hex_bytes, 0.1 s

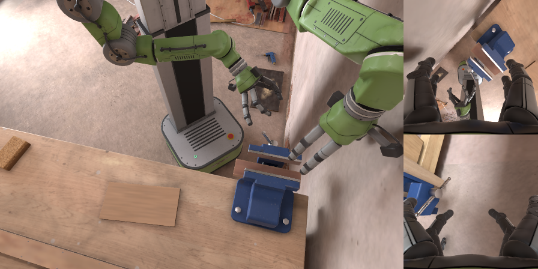R 177 694 464, 62 52 -58, 55 23 80, 126, tips 18 -98 131, 18 103 128, -18 44 147, -18 -44 147. L 235 499 227, 0 100 0, -87 0 -50, 126, tips 18 74 147, 18 -74 147, -18 -74 147, -18 74 147. Camera 760, -6 88 47, 100 7 0

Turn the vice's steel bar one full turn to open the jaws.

8137BC861800800800000800800800800800800800800800800800800800800800800800800000800800800800800800800800800800800800
